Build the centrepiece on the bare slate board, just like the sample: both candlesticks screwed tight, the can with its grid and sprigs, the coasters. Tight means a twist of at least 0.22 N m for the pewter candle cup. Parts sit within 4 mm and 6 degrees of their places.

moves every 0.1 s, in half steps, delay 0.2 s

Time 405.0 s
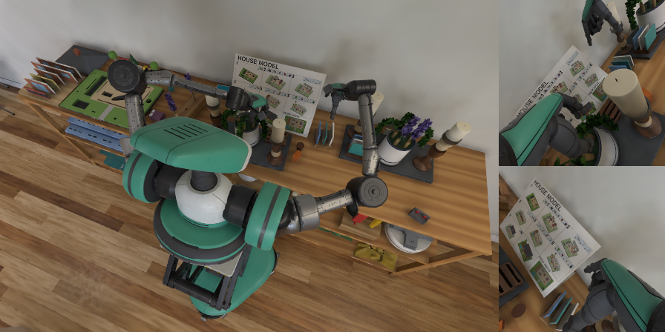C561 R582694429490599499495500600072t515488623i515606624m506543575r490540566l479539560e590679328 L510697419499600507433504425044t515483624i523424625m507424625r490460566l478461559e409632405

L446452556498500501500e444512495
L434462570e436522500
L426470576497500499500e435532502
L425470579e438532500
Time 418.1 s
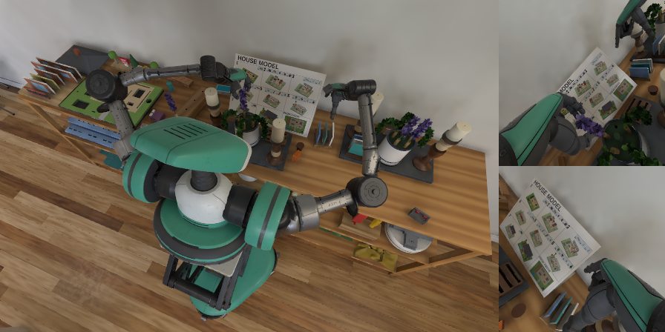C561 R582694429490599499495500600072t515488623i515606624m506543575r490540566l479539560e590679328 L493682436506600505433508426038t514474624i521420626m504423626r490460566l478461559e388641405

L500496500
L500488500t501507500
L499478498
L497460499
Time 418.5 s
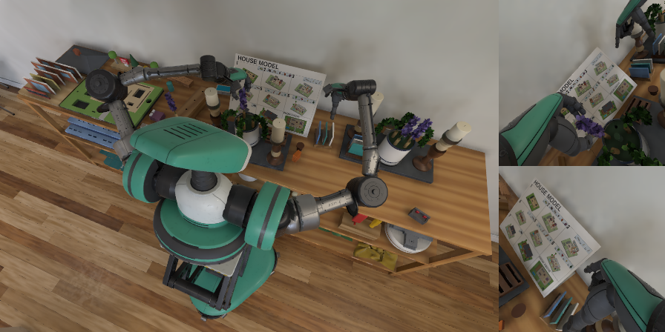C561 R582694429490599499495500600072t515488623i515606624m506543575r490540566l479539560e590679328 L493681436506600505433508426042t514480625i523422626m506423626r490460566l478461559e388641405

L489448501
L471450505
L449466511
L422486516498500501500
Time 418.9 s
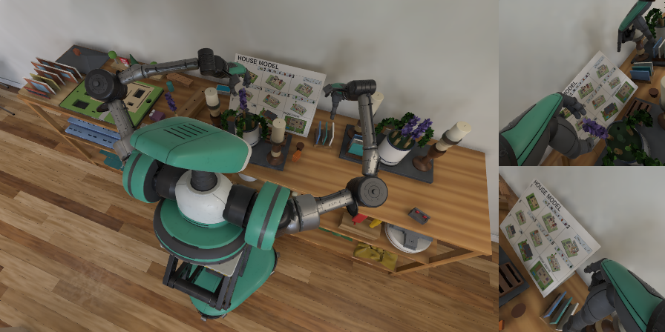C561 R582694429490599499495500600072t515488623i515606624m506543575r490540566l479539560e590679328 L492674436506600505433508426044t515483624i523423626m506424626r490460566l478461559e388640404

L400502522
L390512525497500502500
L388516526497500504500
L390518525
